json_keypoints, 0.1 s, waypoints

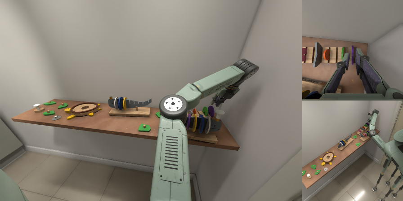R 910 -22 125, 41 20 -89, 45 -89 0, 16. Base. Head 30 28. Camera 235 46 426, 77 45 -46, 50 -86 0
{"arm": {"points": [861.2, -46.2, 232.0, 901.6, -5.7, 125.1, 918.0, -37.7, 125.2]}, "base": [0.0, 0.0, 0.000], "head": [0.526, 0.483]}

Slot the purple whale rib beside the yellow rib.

{"arm": {"points": [861.4, -46.1, 217.0, 901.8, -5.4, 110.0, 918.2, -37.5, 110.1]}, "base": [0.3, -0.6, -0.001], "head": [0.515, 0.484]}
